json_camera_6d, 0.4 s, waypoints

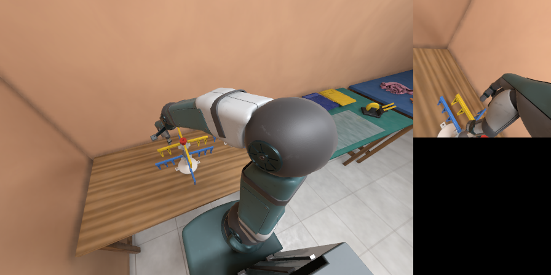R -195 5 658, 0 67 74, -65 -56 51, 30, tips 15 15 124, 15 78 125, 6 43 74. Base. Head -20 48. Camera 881, 0 -68 -74
{"arm": {"position": [-0.195, 0.005, 0.658], "rotation": [-0.759, 0.481, -0.438, -0.651, -0.562, 0.511], "gripper": 0.030, "thumb": [0.015, 0.015, 0.124], "index": [0.015, 0.078, 0.125], "middle": [0.006, 0.043, 0.074]}, "base": [0.000, 0.000, 0.000], "head": [-0.351, 0.830]}

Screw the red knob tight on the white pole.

{"done": true}
